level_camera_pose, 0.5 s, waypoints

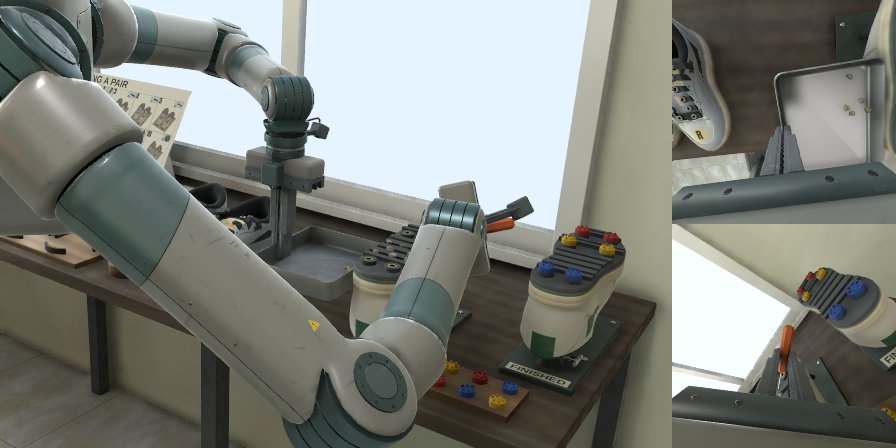R 243 417 1181, 30 31 90, 23 89 -39, 16. L -65 505 1282, 0 100 0, 85 0 -52, 2. Base. Camera 637, 2 33 94, 100 -6 0
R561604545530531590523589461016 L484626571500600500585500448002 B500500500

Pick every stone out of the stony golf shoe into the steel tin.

R548604553530531590523589461000 L484626571500600500585500447000
